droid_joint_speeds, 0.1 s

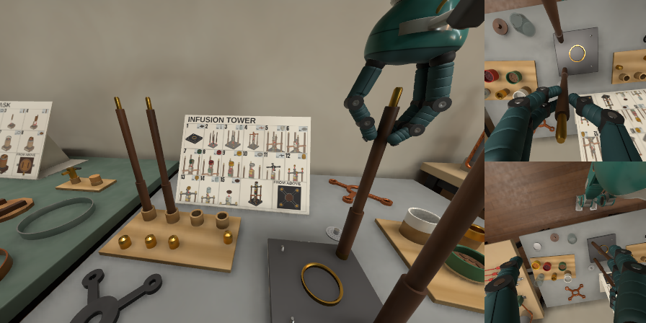R joints 20 124 20 127 -45 91 136, 250 -303 1164, 0 0 -100, 0 100 0, 126, tips 0 -75 146, 12 74 147, -12 74 147. L joints 118 15 -94 60 -63 81 153, 477 -108 1023, 0 0 -100, 2 100 0, 8, tips 0 13 145, 12 -13 147, -12 -11 146. Torso joints 483. Base. Head 15 23. Camera 197 24 1075, 89 24 -39, 27 -96 0

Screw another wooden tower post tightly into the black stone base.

[0.01, -0.02, -0.01, 0.00, -0.01, 0.01, 0.01, 0.00, 0.000, 0.000, 0.000, 0.000, 0.000, 0.000, 0.000, 0.000, 0.000, -0.09, -0.01, 0.16, -0.03, -0.16, 0.10, -1.47, 1.00, 0.000, 0.032, 0.015, 0.000, -0.020, 0.008, 0.000, -0.023, 0.014, 0.000, 0.000, 0.000, 0.00, 0.00, 0.00]
